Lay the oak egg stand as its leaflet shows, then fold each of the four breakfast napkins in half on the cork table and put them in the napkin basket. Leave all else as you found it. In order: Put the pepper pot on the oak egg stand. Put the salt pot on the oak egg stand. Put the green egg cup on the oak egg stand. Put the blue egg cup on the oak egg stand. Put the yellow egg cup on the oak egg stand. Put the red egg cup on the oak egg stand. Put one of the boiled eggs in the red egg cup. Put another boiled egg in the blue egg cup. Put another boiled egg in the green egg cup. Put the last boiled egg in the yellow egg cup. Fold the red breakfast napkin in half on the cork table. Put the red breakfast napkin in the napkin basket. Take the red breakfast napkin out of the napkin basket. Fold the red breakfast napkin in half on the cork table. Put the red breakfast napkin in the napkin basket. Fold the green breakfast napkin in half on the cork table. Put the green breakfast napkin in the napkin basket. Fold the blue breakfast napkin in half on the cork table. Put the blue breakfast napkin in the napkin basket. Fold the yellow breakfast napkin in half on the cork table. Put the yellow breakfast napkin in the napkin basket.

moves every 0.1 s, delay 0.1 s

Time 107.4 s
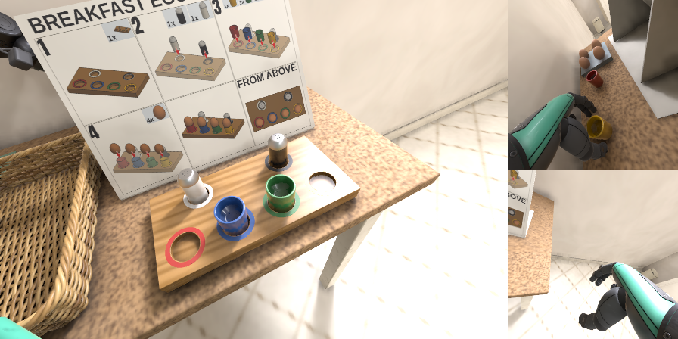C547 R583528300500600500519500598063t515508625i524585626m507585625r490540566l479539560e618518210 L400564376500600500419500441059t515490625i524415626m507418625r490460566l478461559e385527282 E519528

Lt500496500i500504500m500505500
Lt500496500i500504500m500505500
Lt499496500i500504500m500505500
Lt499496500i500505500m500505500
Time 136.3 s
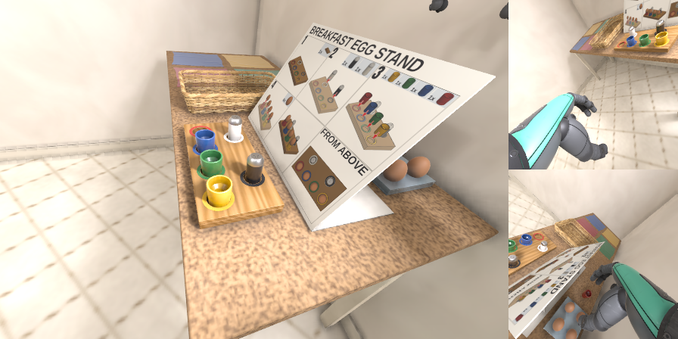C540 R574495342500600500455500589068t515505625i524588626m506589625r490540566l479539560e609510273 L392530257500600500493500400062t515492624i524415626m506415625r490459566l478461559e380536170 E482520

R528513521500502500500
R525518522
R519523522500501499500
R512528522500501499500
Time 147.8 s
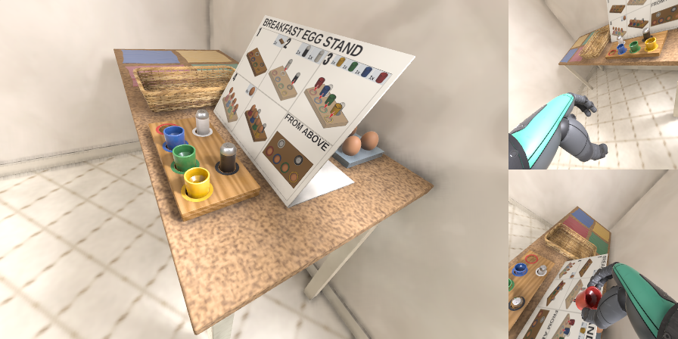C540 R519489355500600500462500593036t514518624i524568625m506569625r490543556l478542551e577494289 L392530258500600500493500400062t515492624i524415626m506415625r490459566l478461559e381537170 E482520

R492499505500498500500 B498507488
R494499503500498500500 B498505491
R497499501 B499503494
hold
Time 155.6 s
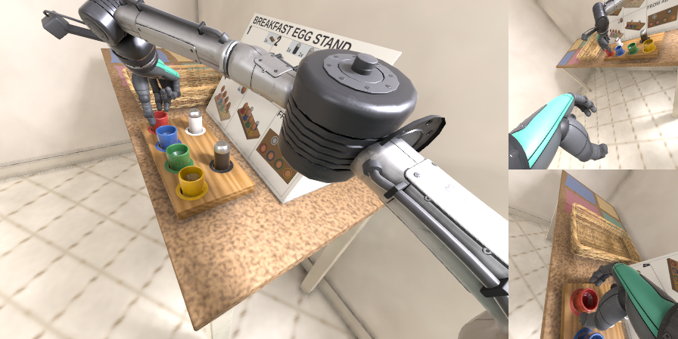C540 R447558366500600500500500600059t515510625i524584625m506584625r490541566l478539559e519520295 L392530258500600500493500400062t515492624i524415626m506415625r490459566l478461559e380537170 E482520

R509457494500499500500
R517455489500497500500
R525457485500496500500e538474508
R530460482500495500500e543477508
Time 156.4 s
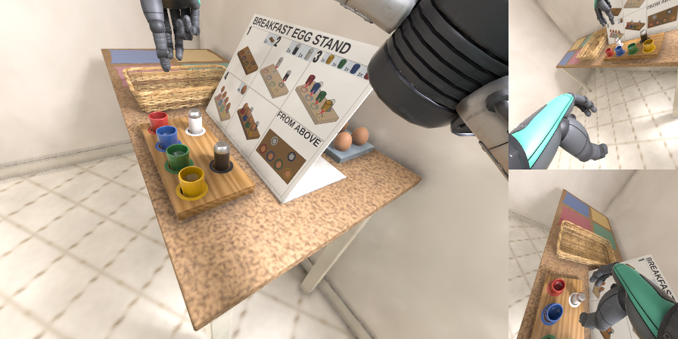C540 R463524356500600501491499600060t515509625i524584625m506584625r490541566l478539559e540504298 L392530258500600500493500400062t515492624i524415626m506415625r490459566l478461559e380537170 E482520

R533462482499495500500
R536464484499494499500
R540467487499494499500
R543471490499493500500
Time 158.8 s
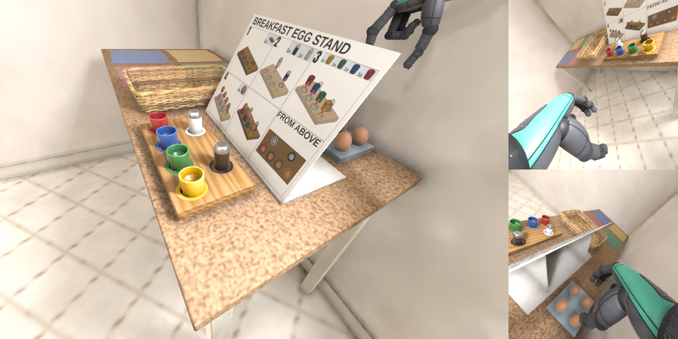C540 R568519367496600496429500571060t515509625i524584625m506584625r490541566l478539559e599519287 L392531258500600500493500400062t515492624i524415626m506415625r490459566l478461559e380537170 E482520

R494551500499495501500
R495551500499496501500
R495545498499497501500
R496537497
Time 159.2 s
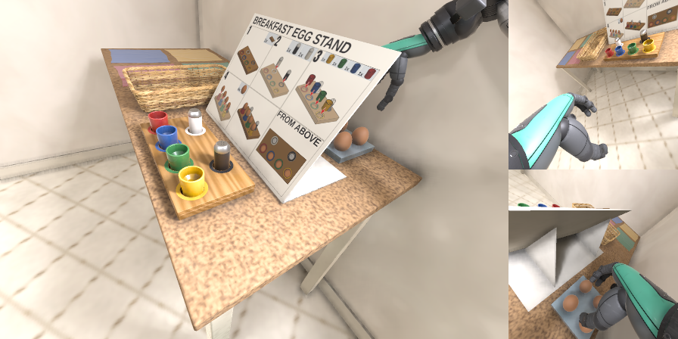C540 R566541367495600494424500565060t515509625i524584625m506584625r490541566l478539559e605527283 L392530258500600500493501400062t515492624i524415626m506415625r490459566l478461559e380537170 E482520

R497528498500500501500
R498520498
R498511499
hold
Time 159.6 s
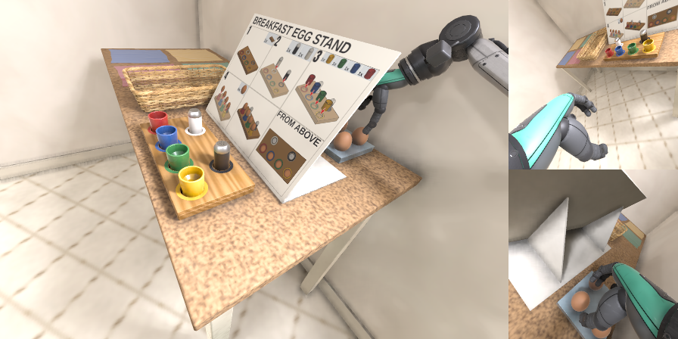C540 R564554366494600493423500564060t515509625i524584625m506584625r490541566l478539559e608532280 L392530258500600500493500400062t515492624i524415626m506415625r490459566l478461559e380537170 E482520

hold
hold
R500501499
R500503499
R499506498
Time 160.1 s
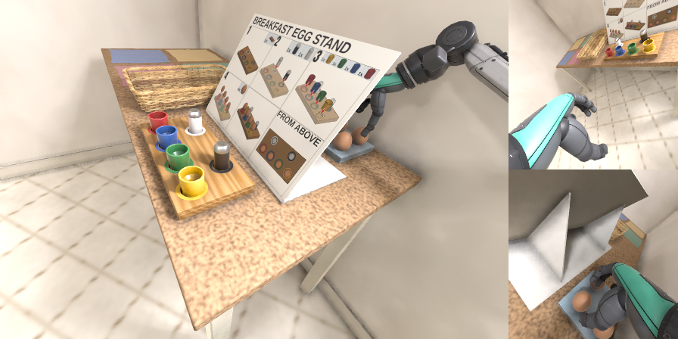C540 R564556366494600493423500564060t515509625i524584625m506584625r490541566l478539559e609532279 L392530258500600500493500400062t515492624i524415626m506415625r490459566l478461559e380537170 E482520

R498508498
R499510498
R500511499
R500512500
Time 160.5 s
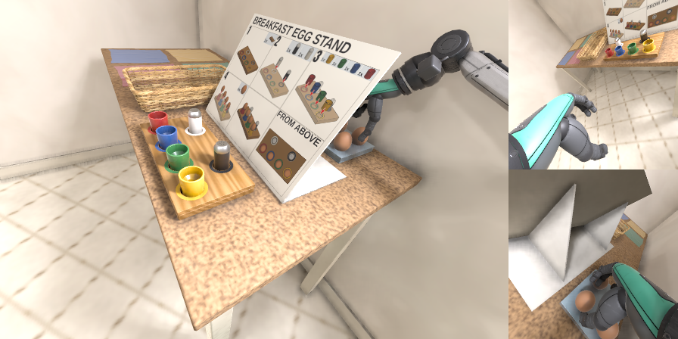C540 R564559365494600493423500564060t515509625i524584625m506584625r490541566l478539559e610533278 L392530258500600500493500400062t515492624i524415626m506415625r490459566l478461559e380537170 E482520

R500512500
R500510500
R500508499
R500507499
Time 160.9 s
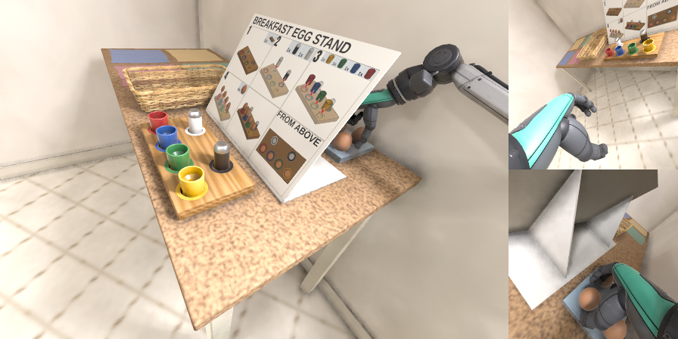C540 R564564365494600493423500564060t515509625i524584625m506584625r490541566l478539559e610534277 L392530258500600500493500400062t515492624i524415626m506415625r490459566l478461559e380537170 E482520

R501506500
hold
Rm499501500
hold
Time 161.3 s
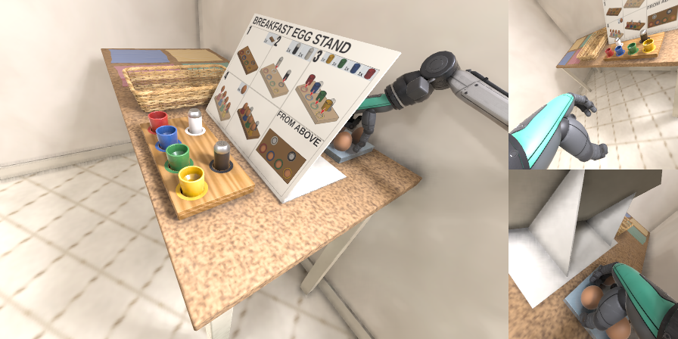C540 R564566365494600493423500564060t515509625i524584625m507584625r490541566l478539559e611535277 L392530258500600500493500400062t515492624i524415626m506415625r490459566l478461559e380537170 E482520

Rm500502500
hold
hold
Rt500505500i500495500m500495500
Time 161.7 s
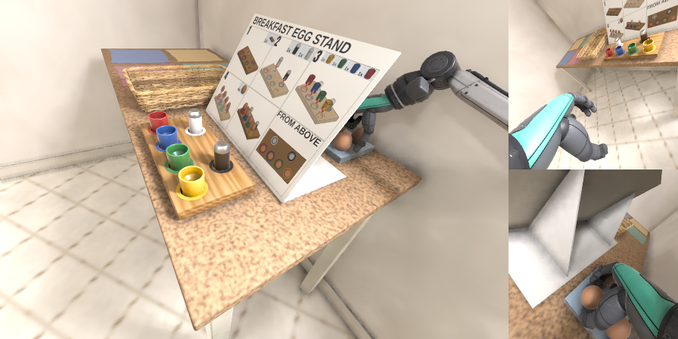C540 R564566365494600493423500564060t515509625i524584625m506585625r490541566l478539559e611535277 L392530258500600500493500400062t515492624i524415626m506415625r490459566l478461559e380537170 E482520

Rm500495500
Ri500495500m500495500
Rt500504500i500495500m500495500
Rt500504500i500495500m500495500
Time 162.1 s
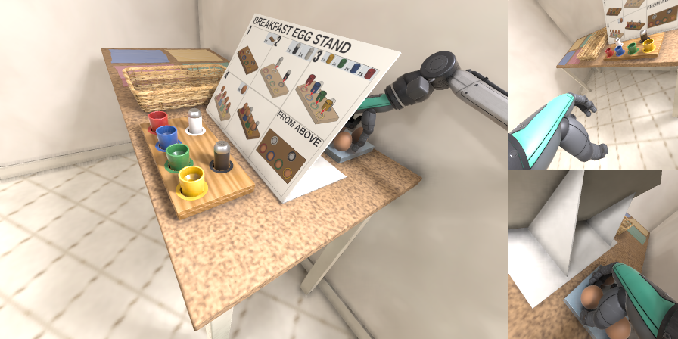C540 R564566365494600493423500564051t515513625i524580625m506580625r490541566l478539559e611535277 L392530258500600500493500400062t515492624i524415626m506415625r490459566l478461559e380537170 E482520

Rt500504500i500495500m500495500
Rt500504500i500495500m500495500
Rt500504500i500495500m500495500
Rt500504500i500495500m499500500
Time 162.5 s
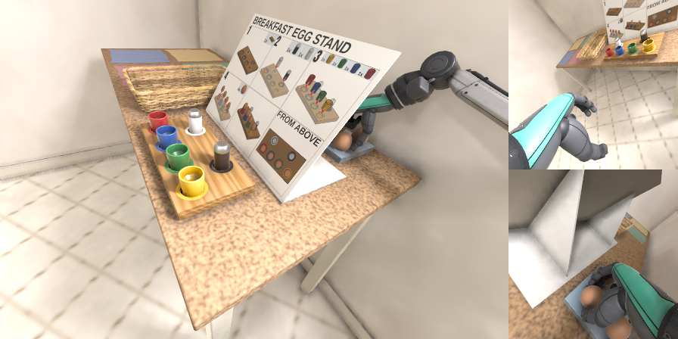C540 R564566365494600493423500564041t515518625i524573626m506575625r490541566l478539559e611535277 L392530258500600500493500400062t515492624i524415626m506415625r490459566l478461559e380537170 E482520

R500500500t500502500i500499500m500499500
Rt501506499i499498499m500497499r500500498l501500499
Rr500500497l501500497
Rt500507499i500496499m500495499
Rr500500497
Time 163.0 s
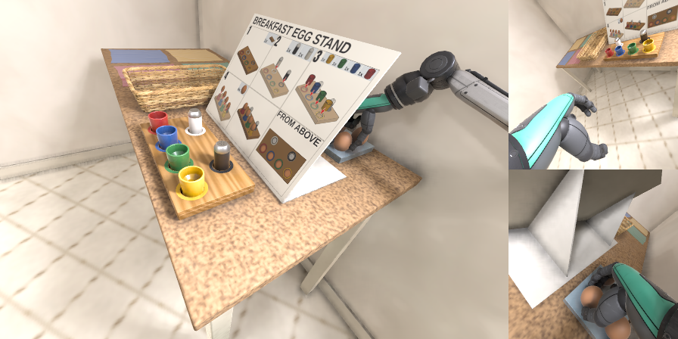C540 R564566365494600493423500564038t515519625i523572625m506573625r490541564l479539558e611535277 L392530258500600500493500400062t515492624i524415626m506415625r490459566l478461559e380537170 E482520

Rr500500497l500500498
Rm500496499l500501498
Rr500501497l500501498
R500498500
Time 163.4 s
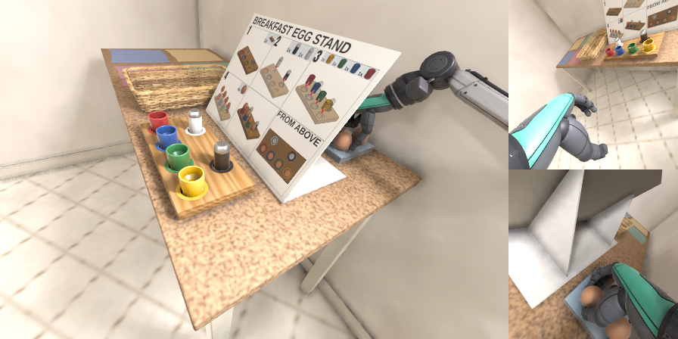C540 R564566365494600493423500564038t515519625i524571625m506573625r490541561l479540555e611535277 L392530258500600500493500400062t515492624i524415626m506415625r490459566l478461559e380537170 E482520

R500494500
R500490500
R501486500
R501483500e498492503
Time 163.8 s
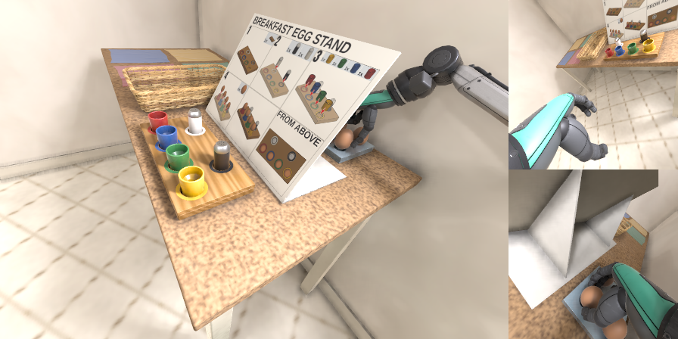C540 R564564365494600493423500564038t515519625i524571625m506573625r490541559l479540554e610534277 L392530258500600500493500400062t515492624i524415626m506415625r490459566l478461559e380537170 E482520

R501483500t500508499i499496500r500501499l500501499
R500485500t501509499
R500489500t501510498i499495499m500495499r500501498l500501498
R500492500
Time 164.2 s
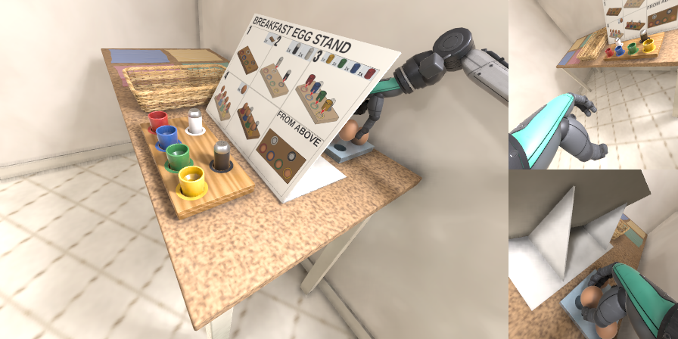C540 R564557365494600493423500564038t515520625i524571626m506573625r490542558l478541553e610532278 L392530258500600500493500400062t515492624i524415626m506415625r490459566l478461559e380537170 E482520

R501496500r499501498
Rl500500499
hold
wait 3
R499500499
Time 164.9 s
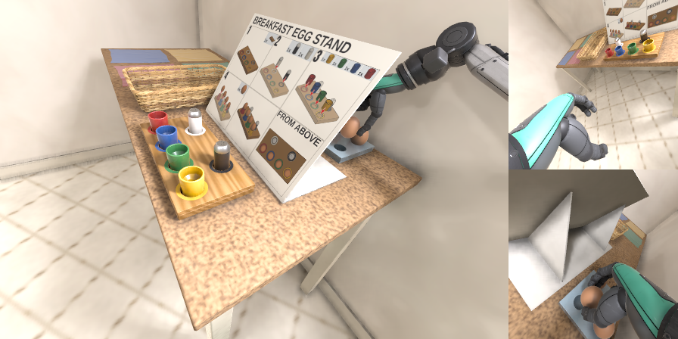C540 R564556366494600493423500564037t515520624i524571625m506573625r489543556l478541551e609532279 L392530258500600500493500400062t515492624i524415626m506415625r490459566l478461559e380537170 E482520

hold
hold
hold
R501492500500501500500
R502483500
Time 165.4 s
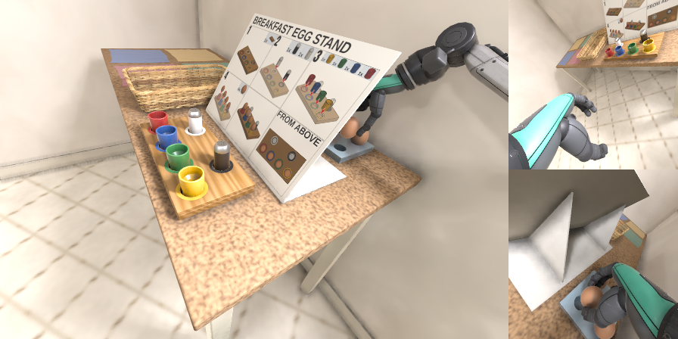C540 R564556365494600493423500564037t515520624i524571625m506573625r489543556l478541551e609532279 L392530258500600500493500400062t515492624i524415626m506415625r490459566l478461559e380537170 E482520

R503473500501502499500
R504467501501502499500
R505460501501503499500
R505456501501503499500
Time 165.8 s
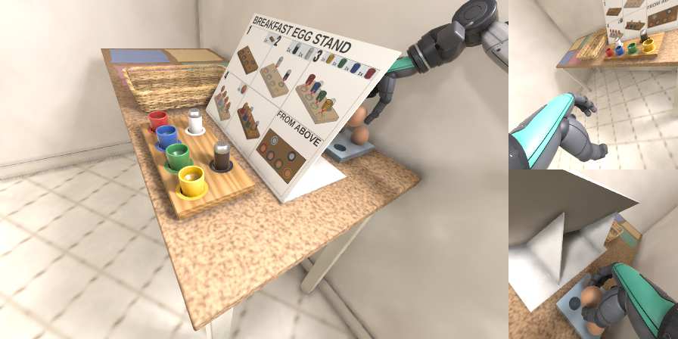C540 R565546366495600494425500566037t515520624i524571625m506573625r489543556l478541551e608529280 L392530257500600500493500400062t515492624i524415626m506415625r490459566l478461559e380537170 E482520

R505453501500503499500
R505453501500503499500
R504453500501504499500e485477509
R503453499501504499500e484474506
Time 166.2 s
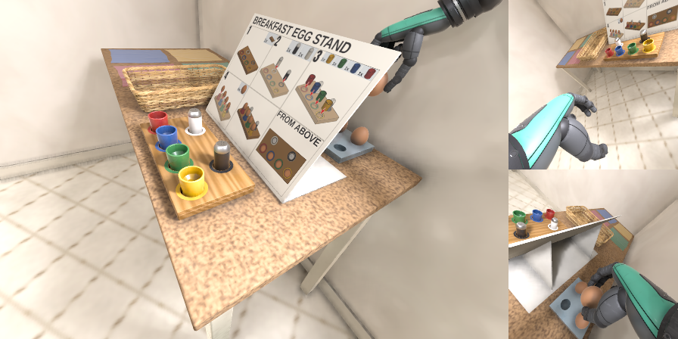C540 R568526366495600495428500570037t515520624i524571625m506573625r489543556l478541551e602522285 L392530258500600500493500400062t515492624i524415626m506415625r490459566l478461559e380537170 E482520

R499453497501504499500 Le500501501
R494456494501505498500
R485460491501505498500e486478500
R477462486502505498500
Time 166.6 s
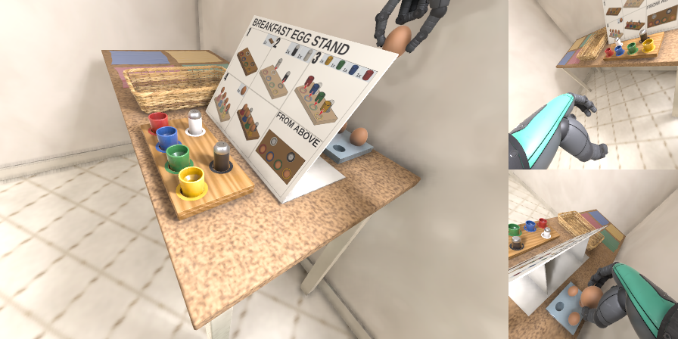C540 R567507365496600497433500575037t515520624i524571625m506573625r489543556l478541551e594512288 L392531258500600500493500400062t515492624i524415626m506415625r490459566l478461559e380537170 E482520

R471470481502505498500
R466477479501505498500
R462485479501505499500
R459489481501505499500
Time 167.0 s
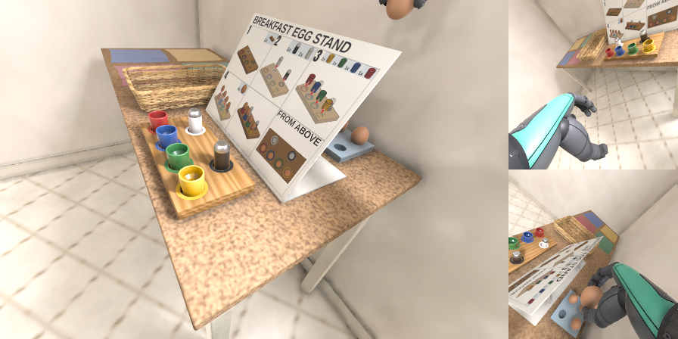C540 R555493358499600499439500579037t515520624i524571625m506573625r489543556l478541551e591505287 L392530257500600501493501400062t515492624i524415626m506415625r490459566l478461559e380537170 E482520

R458493483500506499500
R456496485500507500500e490494503
R456501487500509500500e489492503
R456505489500510500500e487493504
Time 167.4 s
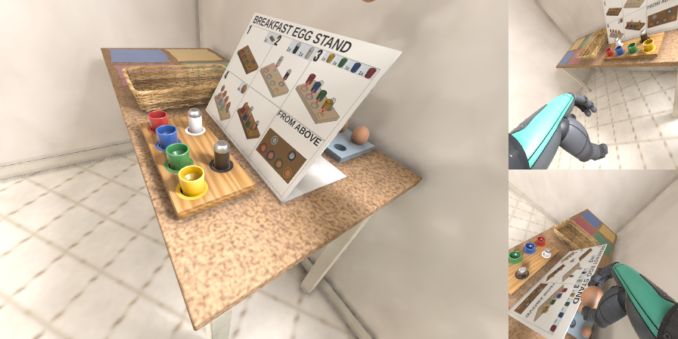C540 R537490351500600500447500585037t515520624i524571625m506573625r489543556l478541551e588504288 L392530257500600500493500400062t515492624i524415626m506415625r490459566l478461559e380537170 E482520

R455508491500510500500
R455508492500509500500
R455508492500509500500
R456509492500509500500t500508499i500496500
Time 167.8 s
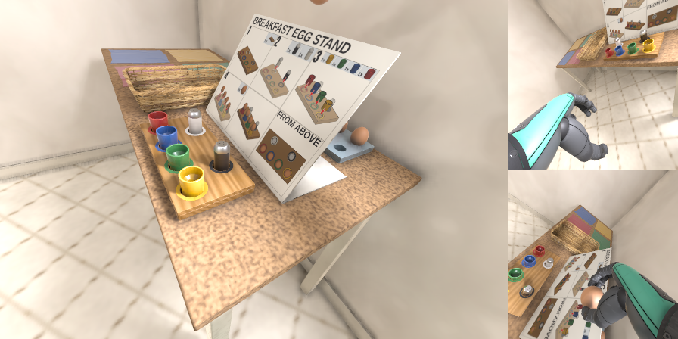C540 R517493347500600500460500592037t515520624i524571625m506573625r489543556l478541551e581501291 L392530258500600500493500400062t515492624i524415626m506415625r490459566l478461559e380537170 E482520

R456510494500509500500t500507499i500497500m500496499l501500501e475493504
R456512496501509501500t500508499i499496499r500499501e473492504
R456515499501509501500t500509499m500495499e470495505
R458518503500508500500m500495498r500500499e468498505
